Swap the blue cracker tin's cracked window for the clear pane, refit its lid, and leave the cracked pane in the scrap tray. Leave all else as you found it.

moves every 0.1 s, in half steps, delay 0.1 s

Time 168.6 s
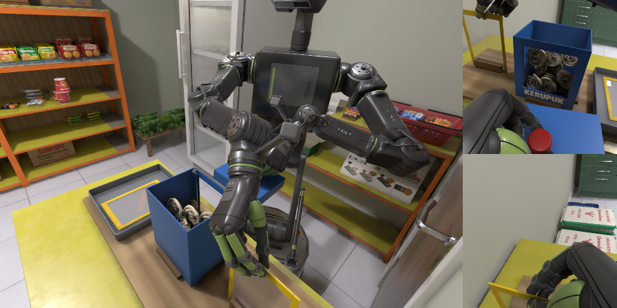C531 R512583304543578454427500431000t515540624i523553625m506553625r490540563l479539557e482557415 L516598391437577514522500598009t515469624i515435625m507455563r490457556l478458551e623581390

Rr500500497l501501498
Rr500500497l500500498
hold
Rr500501498l500500498
hold
R499496504
R497496505r499501499l500501499
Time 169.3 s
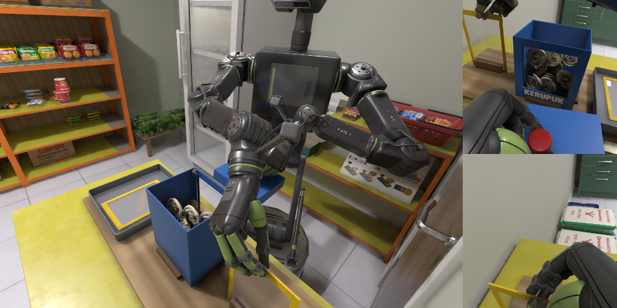C531 R512583304543578454427500431000t515539624i523552625m506552625r491541558l479540552e482557415 L516598391437577514522500598009t515469624i515435625m507455563r490457556l478458551e623581390

hold
hold
Rt502518493m500490495r500501499l500501499
hold
Rt501509497i499496498m499495497
Rt499500500i500501500m499500500r500499501l500499501
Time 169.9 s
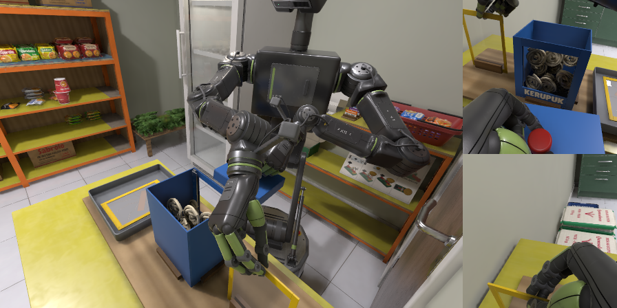C531 R511583304543578454427500431000t515539624i523552625m507552625r490542556l478542551e481557415 L516598391437577514522500598009t515469624i515435625m507455563r490457556l478458551e623581390

Rt500498500i500502500m499502500
Rt500496500i500504500m500504500
Ri500504500m500504500
Ri500504500m499505500r500500501
Rm500504500r500499503l501499504
Rt500499500i500502500r500499506l501499503
